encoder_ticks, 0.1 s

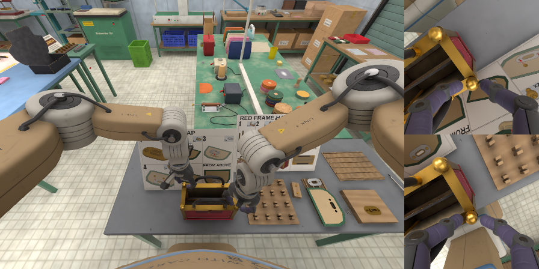R joints 94 5 -123 115 -58 -11 -44, 268 -122 164, 0 0 -100, -50 -86 0, 23, tips 0 -20 146, 0 20 147. L joints 83 1 -106 84 -73 -6 53, 351 69 164, 0 0 -100, 50 86 0, 23, tips 0 20 146, 0 -20 147. Torso joints 663. Base. Head 0 48. Camera 95 0 731, 67 0 -74, 0 -100 0
3112,2106,643,3358,1386,1928,1549,23,0,-20,146,0,20,147,2989,2056,841,2999,1217,1982,2651,23,0,20,146,0,-20,147,663,0,0,2048,2047,2593

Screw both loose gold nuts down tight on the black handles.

3112,2107,644,3357,1386,1928,1552,18,0,-16,146,0,15,147,2989,2055,841,2999,1217,1982,2648,17,0,15,146,0,-15,147,663,0,0,2048,2048,2593
